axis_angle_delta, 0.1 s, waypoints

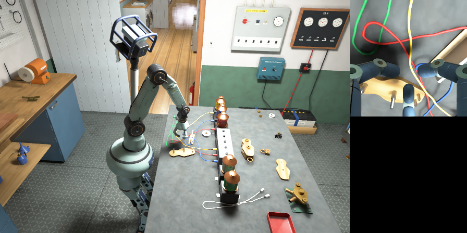R 295 162 71, 0 0 -100, 100 4 0, 29, tips 0 -23 132, 20 11 132, -19 11 132. Base. Camera 352 -1206 1196, -7 82 -57, 100 9 1

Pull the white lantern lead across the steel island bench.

position: 1.1 -5.1 2.2; rotation: -0.71 0.64 -0.30 0.2; gripper: 2.9; thumb: 0.0 0.0 0.0; index: 0.0 0.1 0.0; middle: 0.0 0.0 0.0
base: 0.0 0.0 0.0
